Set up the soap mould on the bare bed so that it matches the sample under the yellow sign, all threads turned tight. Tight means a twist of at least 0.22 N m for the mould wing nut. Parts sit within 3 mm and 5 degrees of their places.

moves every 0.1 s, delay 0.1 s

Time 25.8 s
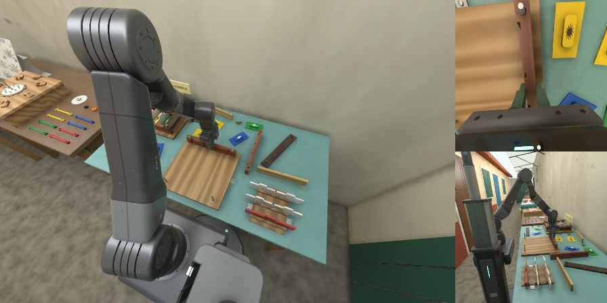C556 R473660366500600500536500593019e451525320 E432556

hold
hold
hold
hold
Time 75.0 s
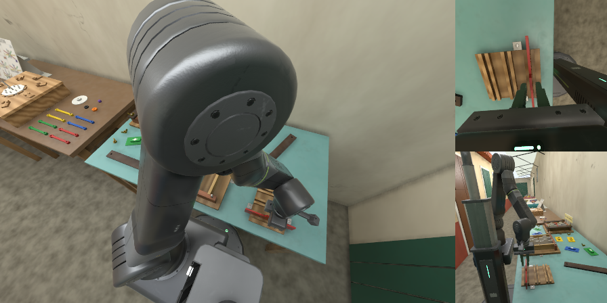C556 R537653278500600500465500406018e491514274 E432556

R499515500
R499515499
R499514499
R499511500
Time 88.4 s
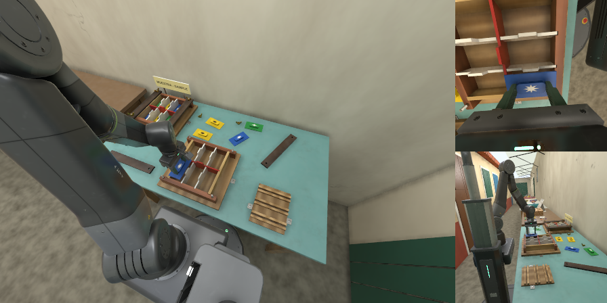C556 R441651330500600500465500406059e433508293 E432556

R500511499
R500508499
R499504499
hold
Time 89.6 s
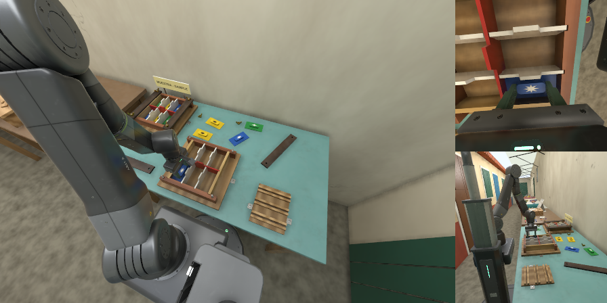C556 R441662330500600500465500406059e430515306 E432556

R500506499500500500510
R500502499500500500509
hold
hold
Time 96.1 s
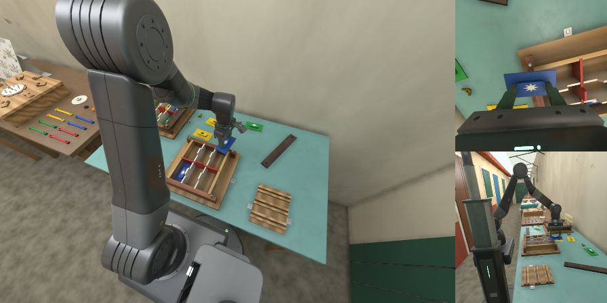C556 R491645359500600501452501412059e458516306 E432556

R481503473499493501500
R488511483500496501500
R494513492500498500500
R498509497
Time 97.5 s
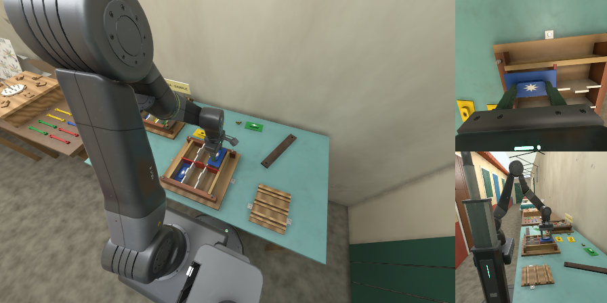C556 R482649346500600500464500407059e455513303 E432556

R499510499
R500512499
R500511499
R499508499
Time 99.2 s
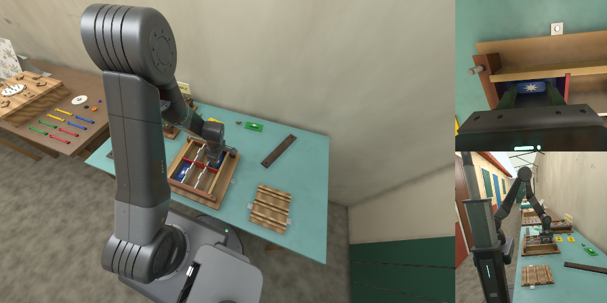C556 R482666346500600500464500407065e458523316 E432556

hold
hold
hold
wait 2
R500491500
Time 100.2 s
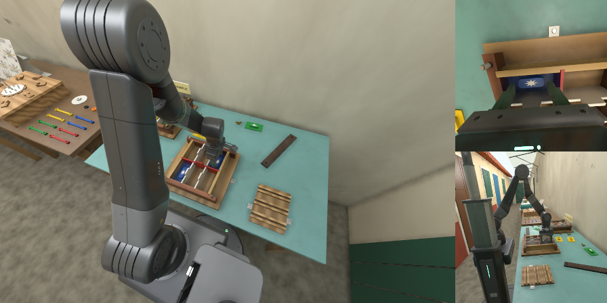C556 R482659346500600500464500407068e456518310 E432556

R487473526500481500500
R480486539500471500500
R477498547500463500500
R476506547500459500500
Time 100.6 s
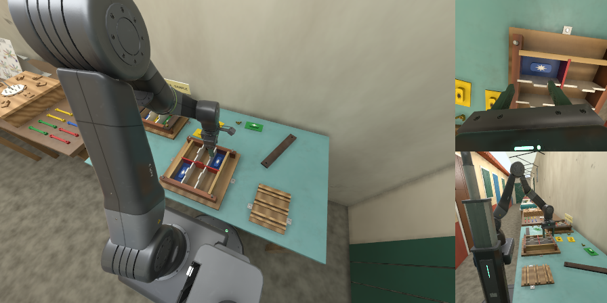C556 R477648357500600500491500400071e452515307 E432556

R477509544500458500500
R478510543500458500500
R479511544500458500500
R480514542501462500500
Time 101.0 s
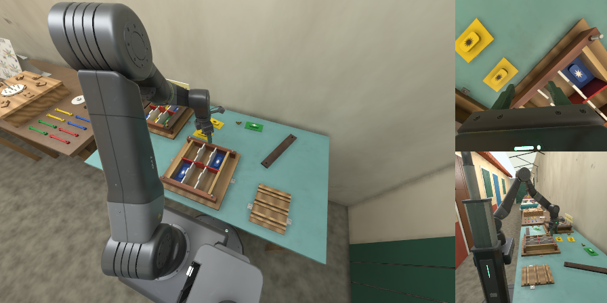C556 R467651377500600499552499415071e446523319 E432556

R481517539501467501500
R485520530500475501500
R490520520500483500500
R494516509501491500500
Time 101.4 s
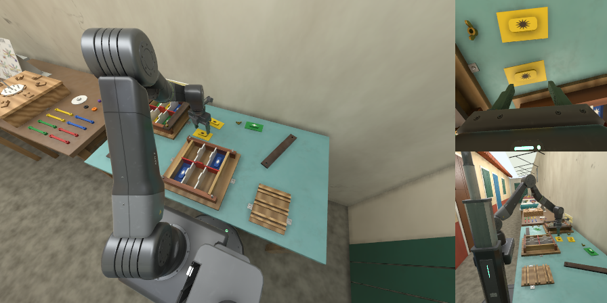C556 R459659394500600499587500451071e442535331 E432556

R498511502501496500500
R500506499
R500503499
hold
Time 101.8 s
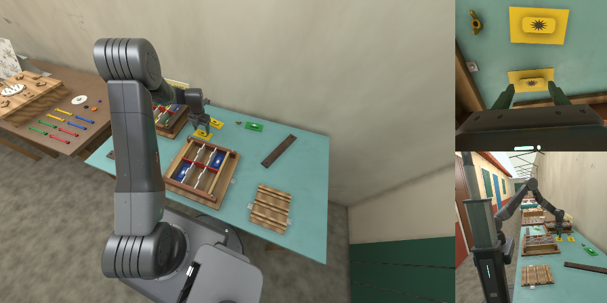C556 R457665396500600499591500459071e441539334 E432556

hold
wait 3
R501499499
hold
hold
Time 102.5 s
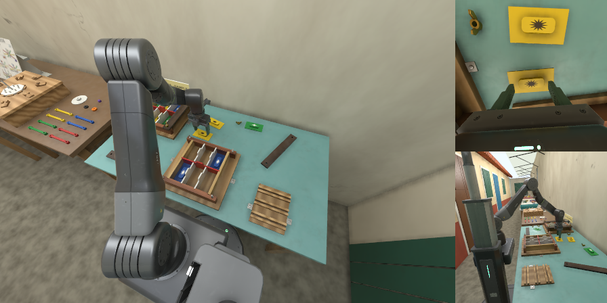C556 R457665396500600500591500459071e441539334 E432556

hold
R501503499
R501507499
R501509499
R500509499
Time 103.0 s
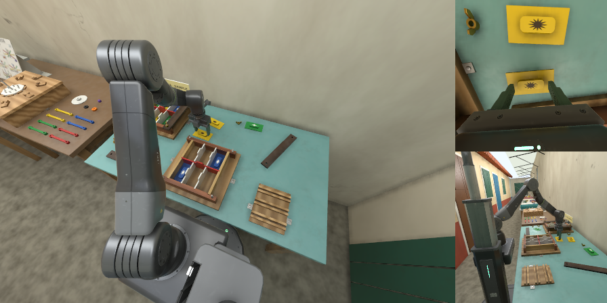C556 R458667396500600500591500459071e442540335 E432556

R500507499
R500504499500500500460
R500502499500500500460
R500500499501500500460
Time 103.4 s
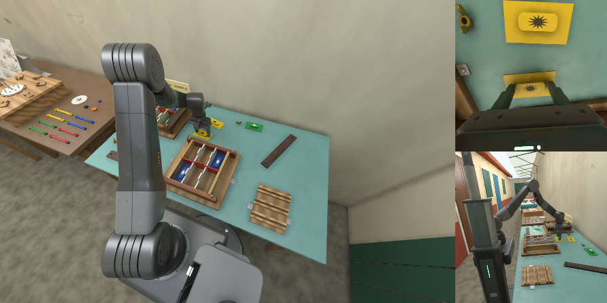C556 R458670396500600499591500459071e442542337 E432556

hold
R500499499500500500490
R499499499500500500490
R499498499500501500490
R500491499500502500500
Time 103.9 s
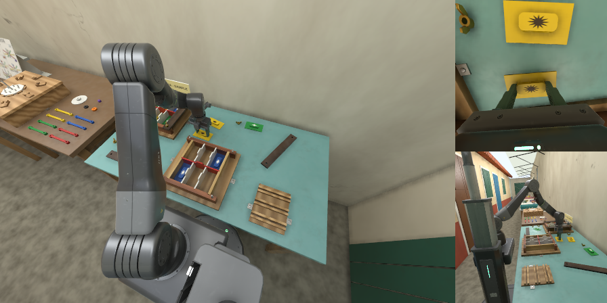C556 R458670396500600500591500459059e442542337 E432556

R501482498500504500500
R501469494500512500500
R502460488500522500500
R504458477500531500500
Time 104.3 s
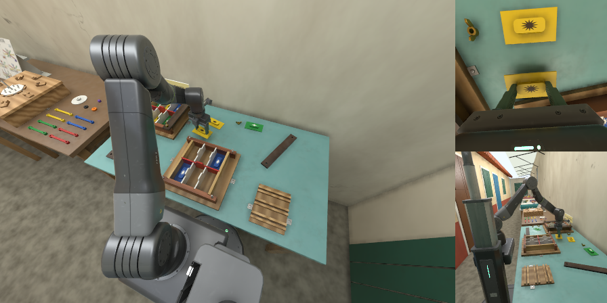C556 R458660394500600500584500446059e442537332 E432556

R506461467500538500500
R507469460500541500500
R508477456499542500500
R509484453499542500500
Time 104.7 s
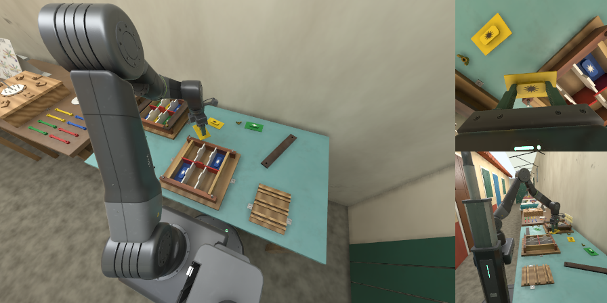C556 R461645380500600501541500409059e443523318 E432556

R510489451500541500500
R509494451500537500500
R509499454500531500500
R506509466499522500500
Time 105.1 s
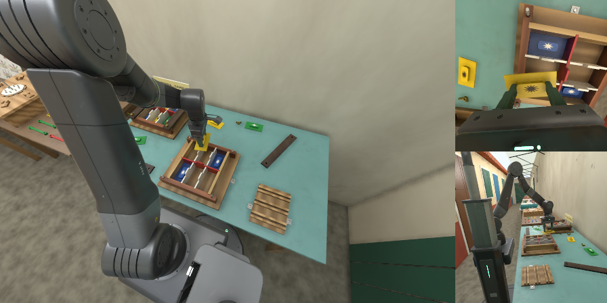C556 R465641359500600500482500402059e445513303 E432556

R503518480499513500500
R501517491500506500500
R500511497
R499506499
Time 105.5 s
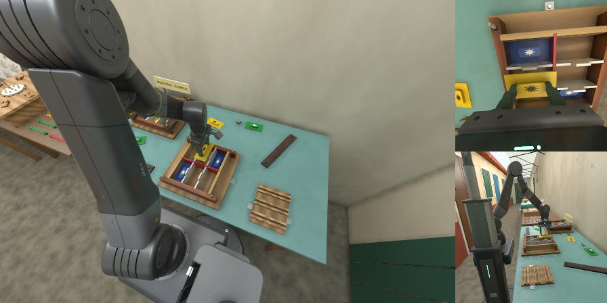C556 R467648351500600500465500406059e446512303 E432556

R499504499
hold
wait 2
R500500500
R500502500500501500500
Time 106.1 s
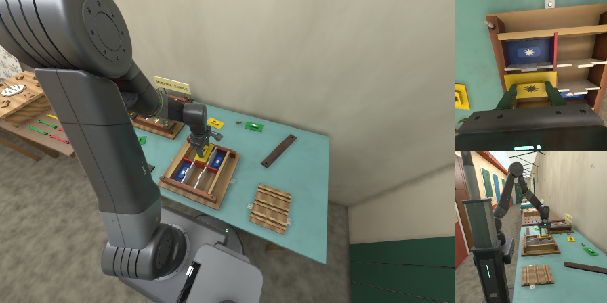C556 R467649351500600500466500406059e447513304 E432556

R500507500
R500510499
R500511499
R499511499
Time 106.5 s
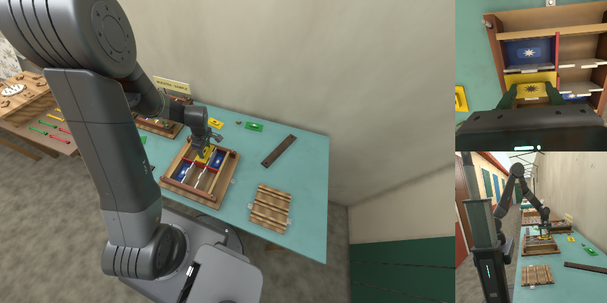C556 R467652352500600500465500406059e447515307 E432556

R499508499
R500504500
hold
hold
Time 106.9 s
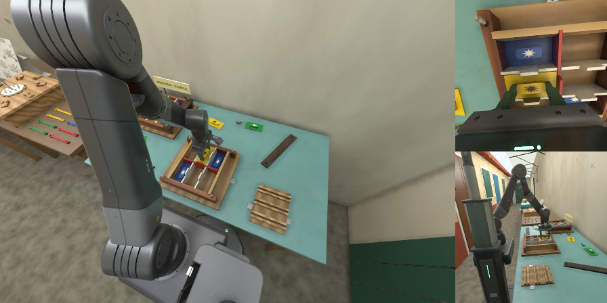C556 R467656352500600500465500406059e447517310 E432556

hold
R499508499
R499517499
R499520499
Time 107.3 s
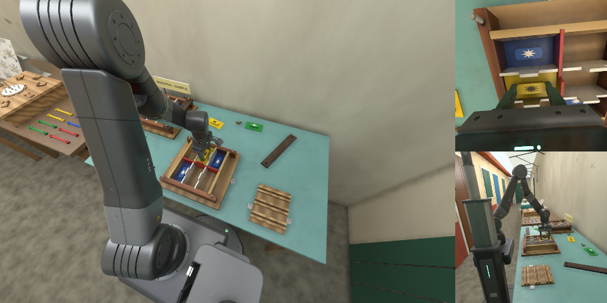C556 R467659352500600500465500406059e447518311 E432556

R499518499
R499512499
R499507499500500500510
R500502499500500500509
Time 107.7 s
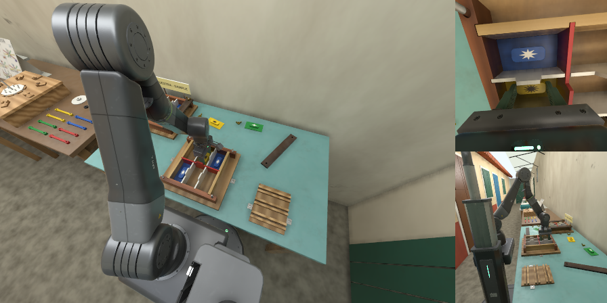C556 R467666351500600500465500406059e448523318 E432556

hold
hold
R499500499
hold
hold
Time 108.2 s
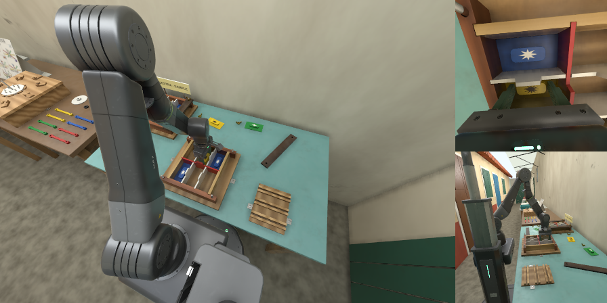C556 R467666351500600500465500406068e448523318 E432556

hold
R500499499
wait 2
R499490499
R499480499
R500472499
R500468503500499500503
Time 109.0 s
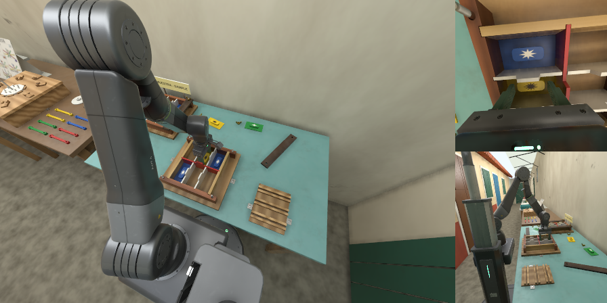C556 R467662351500600500465500406068e447520315 E432556

R502472519500492500500
R504481537500483500500
R505494551500474500500
R506503558500467500500
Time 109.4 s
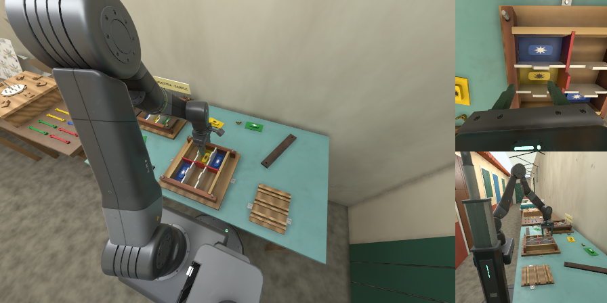C556 R468650360499600500477500403071e447517310 E432556

R506507560500462500500
R506509560500460500500
R506510560501459500500
R506510559501460500500
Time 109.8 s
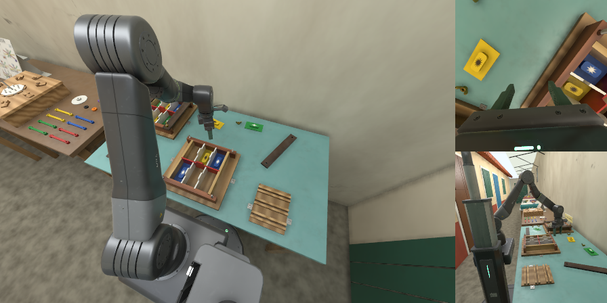C556 R470653386499600499532499405071e449529325 E432556

R506510555501465500500
R505512550501470500500
R505513541501478500500
R503514530501486500500
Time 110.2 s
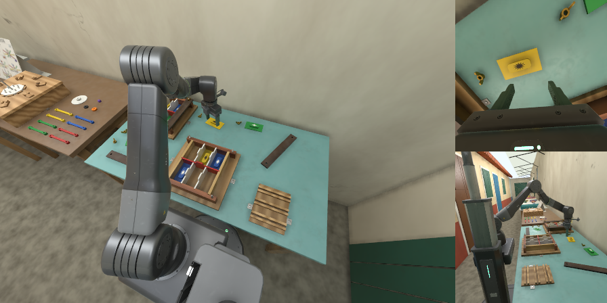C556 R473658411500600499577500436071e450546339 E432556

R501513516501492500500
R500510505
R500506500
R500503499
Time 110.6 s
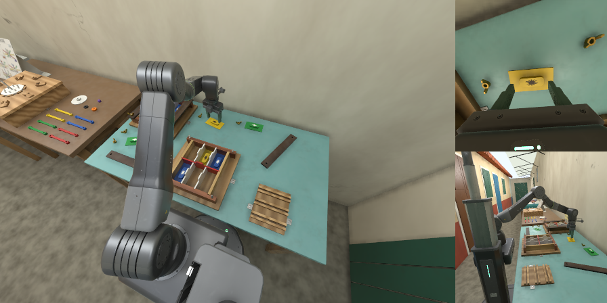C556 R474664420500600499585500448071e451556345 E432556

R500501499
hold
hold
R500503499
R500508498
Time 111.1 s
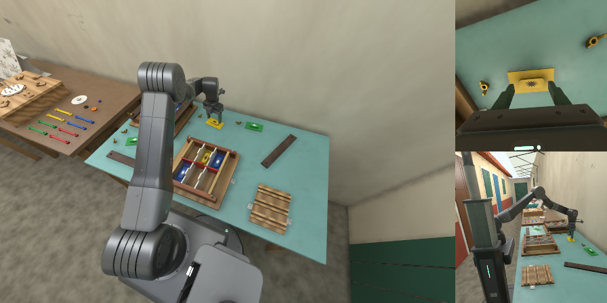C556 R474665420500600500585500447071e451556345 E432556

R500510498
R500509499
R500507499
R500504499500499500460
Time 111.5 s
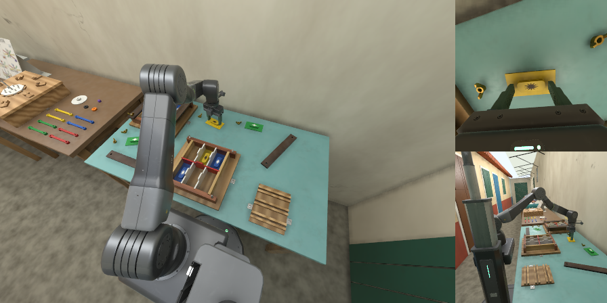C556 R474669420500600500585500447071e451558346 E432556

R500501499500499500460
R500500499500500500460
hold
R500499499500500500460
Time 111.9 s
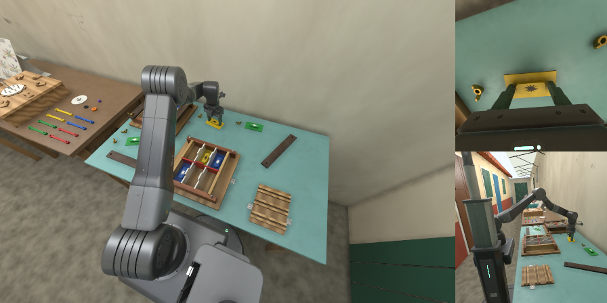C556 R474670420500600500585500448070e451559347 E432556

R499499500500500500490
R499498500500500500490
R500491499501501500490
R500482497501502500500
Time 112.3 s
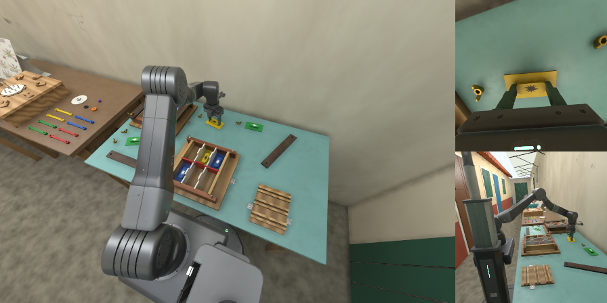C556 R474670420499600499585500448059e451559347 E432556

R498471489500506500500
R495465479499510500500
R493465465500515500500
R491472452500519500500
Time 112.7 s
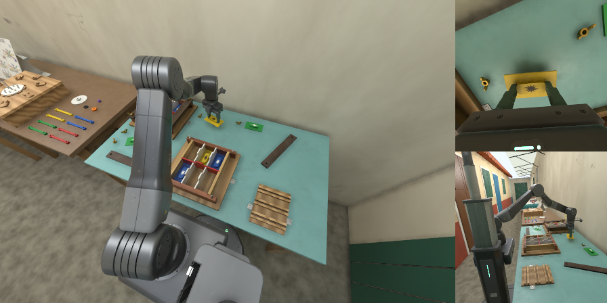C556 R473659415499600500580500440059e450549341 E432556

R489480445499522500500
R489486442499524500500
R489490441499525500500
R489491441500526500500
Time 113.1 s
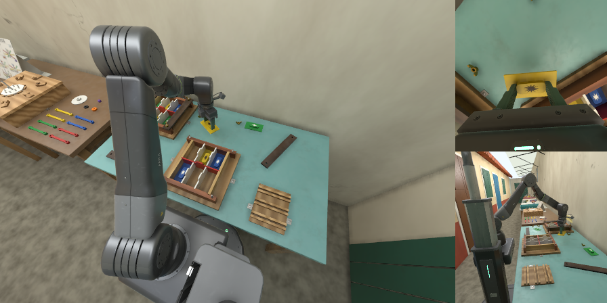C556 R469650393500600500557500418059e448530326 E432556

R488491441500527500500
R488491441499527500500
R488492442499526500500
R489492442499525500500
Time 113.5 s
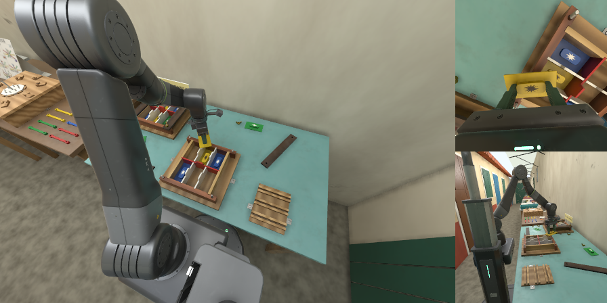C556 R464646367500600500519500402059e445517310 E432556

R489492441500524500500
R488493442500522500500
R489496446499518500500
R491499452499515500500
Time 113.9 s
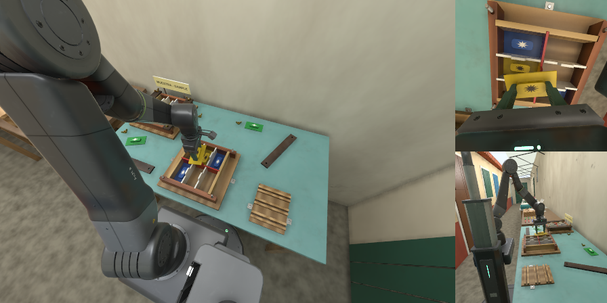C556 R459643341500600501482501402059e442507292 E432556

R493506464500510500500
R495512476500506500500
R497513488
R499511496
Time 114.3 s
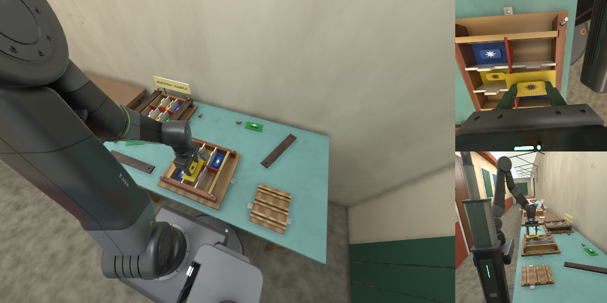C556 R457646325500600500466500406059e441505286 E432556

R499507500
R499503500
hold
R500500499
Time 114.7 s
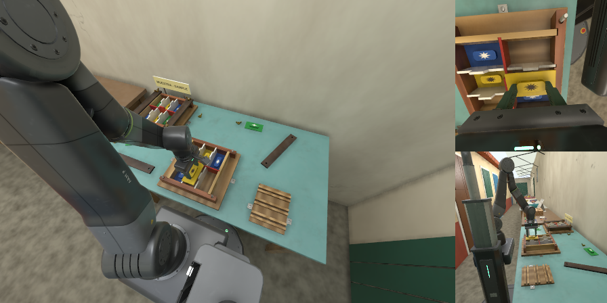C556 R456649324500600500466500406059e441506289 E432556

hold
hold
R499498499500501500500
R499498499500502500500
R500503499
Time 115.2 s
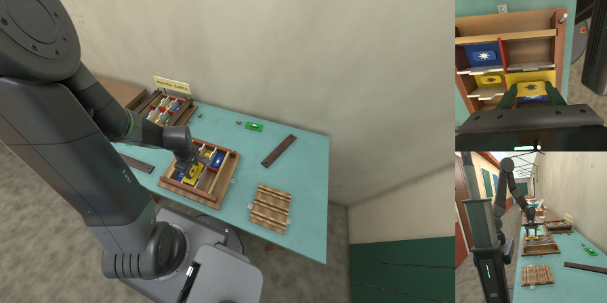C556 R456649324500600500465500406059e441506289 E432556

R500509499
R499512499
R499511499
R500508499
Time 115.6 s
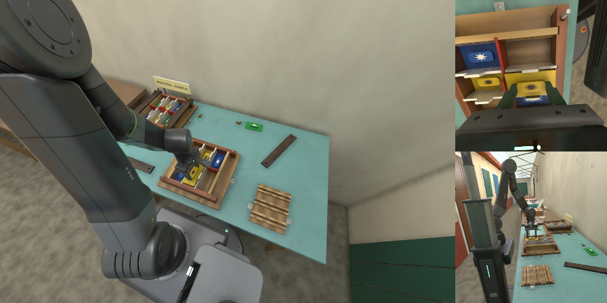C556 R456653324500600500464500407059e441508294 E432556

R500504499
hold
hold
hold
R499508499
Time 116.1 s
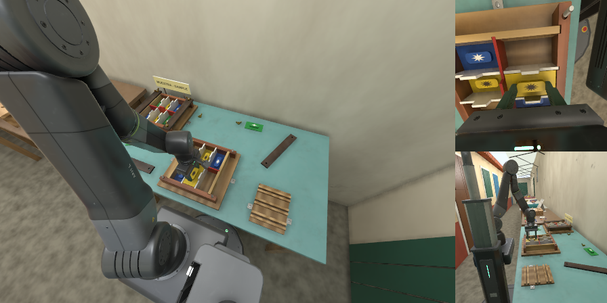C556 R456655324500600500464500407059e441509297 E432556

R499517499
R499520500
R500519500
R500513499
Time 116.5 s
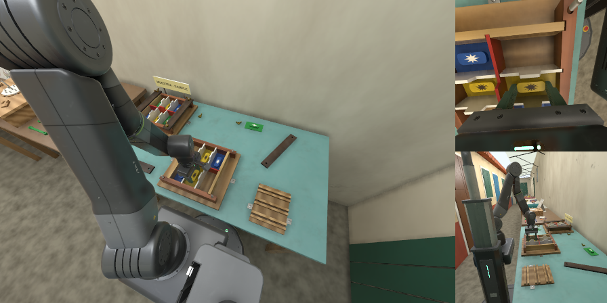C556 R456661324500600500464500407059e440513304 E432556

R499506499500500500510
R499502499500500500509
hold
hold
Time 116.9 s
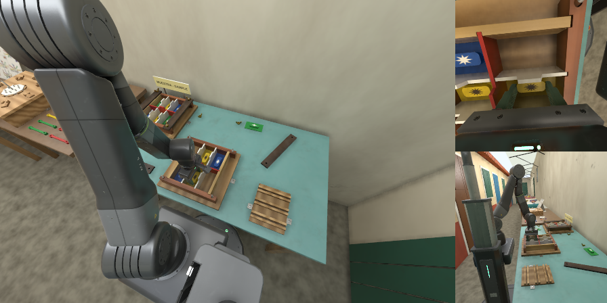C556 R456665324500600500464500407069e440516309 E432556

hold
hold
hold
hold
R500490499
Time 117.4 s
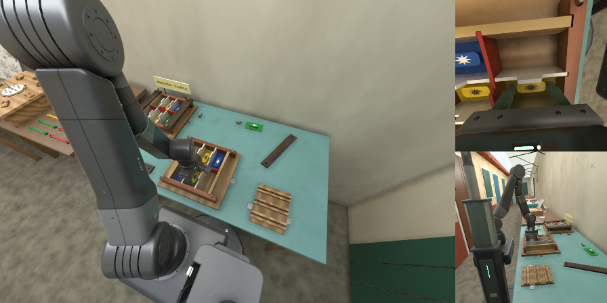C556 R456665324500600500464500407068e440516309 E432556

R500479499
R500471499
R497467501500499500503
R484468509500493500500
